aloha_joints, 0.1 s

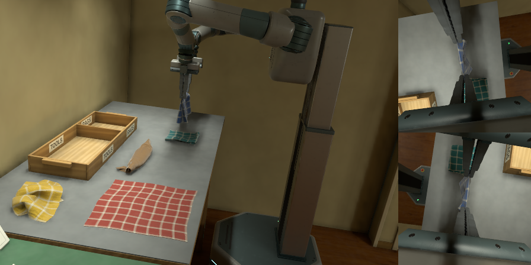R joints 85 44 -99 119 83 -69 -14, 514 -149 169, 0 21 -98, 100 -1 0, 2. L joints 100 12 -117 108 91 -58 3, 511 -29 167, 0 -9 -100, -100 1 0, 4. Torso joints 801. Base. Camera 253 1677 604, 9 -94 -34, -99 -13 10
[1.747, 0.205, -2.044, 1.887, 1.595, -1.013, 0.059, 0.03, 1.482, 0.772, -1.726, 2.082, 1.457, -1.211, -0.248, 0.02, 0.801, 0.000, 0.000, 0.000]

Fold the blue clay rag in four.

[1.748, 0.205, -2.045, 1.888, 1.595, -1.014, 0.061, 0.01, 1.482, 0.772, -1.727, 2.082, 1.456, -1.212, -0.248, 0.01, 0.801, 0.000, 0.000, 0.000]
